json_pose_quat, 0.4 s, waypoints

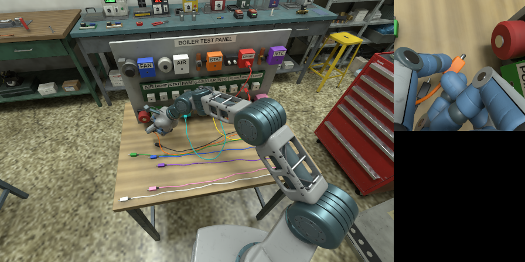R 525 455 79, 10 65 -76, 87 -43 -25, 0, tips 0 -26 158, -23 0 98, 0 -15 134, 0 0 150. Base. Head 9 50. Camera 16 175 700, 64 10 -76, 15 -99 0
{"arm": {"position": [0.525, 0.455, 0.079], "rotation": [0.275, -0.817, -0.459, -0.214], "gripper": 0.000, "thumb": [0.000, -0.026, 0.158], "index": [-0.023, 0.000, 0.098], "middle": [0.000, -0.015, 0.134], "ring": [0.000, 0.000, 0.150]}, "base": [0.000, 0.000, 0.000], "head": [0.155, 0.864]}

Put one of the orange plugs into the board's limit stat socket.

{"arm": {"position": [0.553, 0.378, 0.154], "rotation": [0.219, -0.903, -0.259, -0.263], "thumb": [0.000, 0.005, 0.141], "middle": [0.000, -0.010, 0.140], "ring": [0.015, 0.000, 0.137]}, "head": [0.154, 0.864]}
